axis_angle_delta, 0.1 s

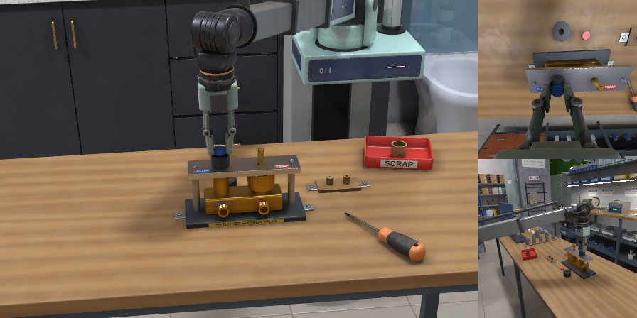R 830 -407 156, 0 0 -100, 0 100 0, 23. Base. Camera 2130 -461 798, -89 6 -46, 8 100 -2

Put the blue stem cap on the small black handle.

position: 0.0 0.0 -0.9; gripper: 1.3
base: 0.0 0.0 0.0
